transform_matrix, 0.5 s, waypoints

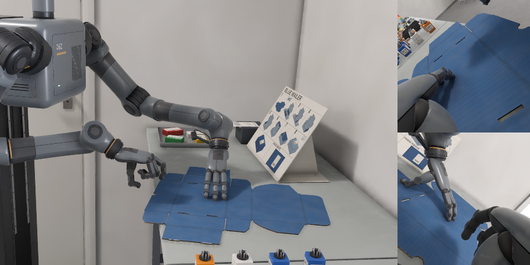R 402 -57 58, 35 5 -93, 92 14 36, 37, tips 17 10 114, 27 83 115, 6 44 75, -13 40 67. L 570 97 -6, 0 3 -100, -14 99 3, 96, tips 20 38 106, 33 -138 99, 6 -150 101, -22 -143 99. Base. Camera 764 -1369 600, -16 95 -27, 98 18 5
right matrix: -0.147 0.924 0.353 0.402 0.989 0.137 0.052 -0.057 0.000 0.357 -0.934 0.058; gripper: 0.037; thumb: 0.017 0.010 0.114; index: 0.027 0.083 0.115; middle: 0.006 0.044 0.075; ring: -0.013 0.040 0.067
left matrix: -0.990 -0.138 0.002 0.570 -0.138 0.990 0.035 0.097 -0.007 0.034 -0.999 -0.006; gripper: 0.096; thumb: 0.020 0.038 0.106; index: 0.033 -0.138 0.099; middle: 0.006 -0.150 0.101; ring: -0.022 -0.143 0.099
base: 0.000 0.000 0.000

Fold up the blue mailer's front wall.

right matrix: -0.193 0.910 0.368 0.419 0.981 0.177 0.078 -0.064 0.006 0.376 -0.927 0.012
left matrix: -0.993 -0.119 -0.022 0.566 -0.120 0.991 0.064 0.099 0.014 0.066 -0.998 -0.024; thumb: 0.017 0.035 0.108; index: 0.033 -0.137 0.100; middle: 0.006 -0.140 0.110; ring: -0.022 -0.142 0.099
